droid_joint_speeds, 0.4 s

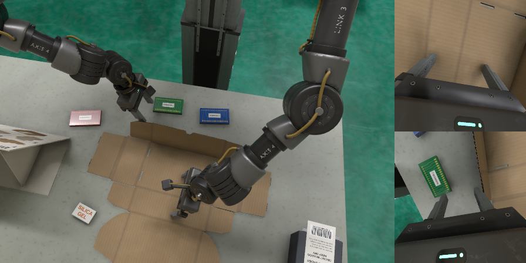R joints 55 32 -123 112 -26 -38 59, 270 -140 57, 2 31 -95, 100 -4 0, 62. L joints 50 7 -88 48 -47 -6 28, 505 32 18, -1 -38 -93, -100 3 0, 109. Torso joints 937. Base. Camera 721 104 943, -42 -7 -90, -22 98 3

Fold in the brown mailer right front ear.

[0.20, -0.08, 0.10, -0.35, -0.15, 0.44, 0.04, 0.43, 0.00, 0.00, 0.00, 0.02, 0.00, -0.02, 0.01, 0.00, -0.001, 0.000, 0.000, 0.000]
